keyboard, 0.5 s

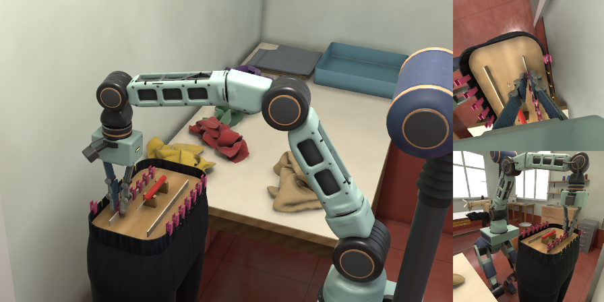R -195 859 1200, 0 100 0, -94 0 33, 11. Base. Camera 1868, 3 51 86, 100 -6 0

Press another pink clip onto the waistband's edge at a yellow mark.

> a25 r31 w10 x11
